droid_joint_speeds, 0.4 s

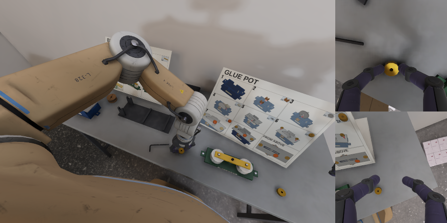R joints -35 126 16 131 -51 -13 -96, 349 -431 1016, 32 -14 -94, -41 -91 0, 39, tips 0 -28 146, 0 28 146. L joints 89 -6 -122 92 -58 -3 -45, 312 55 858, 1 0 -100, 61 -79 0, 24, tips 0 21 146, 0 -19 146. Torso joints 580. Base. Head 23 53. Camera 86 26 1441, 56 24 -80, 39 -92 0

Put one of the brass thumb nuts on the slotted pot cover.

[0.00, 0.00, 0.00, 0.00, 0.00, 0.00, 0.00, 0.69, 0.000, 0.000, 0.000, 0.000, 0.000, 0.000, 0.18, 0.18, 0.19, 0.20, -0.16, 0.09, 0.36, 0.93, 0.000, 0.000, 0.000, 0.000, 0.000, 0.000, 0.000, 0.000, 0.000, 0.000, 0.00, 0.00]
